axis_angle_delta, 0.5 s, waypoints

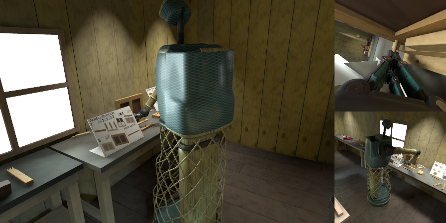R 700 163 72, 0 95 -32, 12 -31 -94, 0. Base. Camera -1017 829 738, 79 -53 -29, -57 -82 -4

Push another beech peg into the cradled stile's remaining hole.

position: -0.2 -0.3 0.1; rotation: 0.03 -0.50 -0.86 1.8; gripper: 0.0
base: 0.0 0.0 0.0
